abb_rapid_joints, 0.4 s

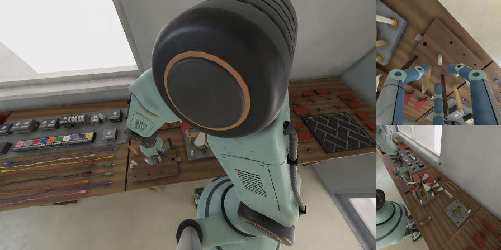R joints -52 25 122 -7 30 -42, 252 323 150, 0 0 -100, -16 99 0, 43, tips 0 -30 146, 25 15 146, -25 15 146. Torso joints 318. Base. Camera 35 201 754, 51 -7 -86, -15 -99 0
MoveAbsJ [-51.7,25.0,122.2,-6.9,30.3,-41.7], vmax, fine, tool0;
g_MoveTo 42.7;
Set_thumb [0.0,-29.5,146.2];
Set_index [25.3,14.7,146.5];
Set_middle [-25.4,14.7,146.2];
Set_torso [318.4];
Set_base [0.0,0.0,0.0];

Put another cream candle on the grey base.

MoveAbsJ [-52.3,29.0,122.6,-8.2,26.0,-40.5], vmax, fine, tool0;
g_MoveTo 43.0;
Set_thumb [0.0,-28.9,146.1];
Set_index [25.3,14.6,146.2];
Set_middle [-25.5,14.7,146.1];
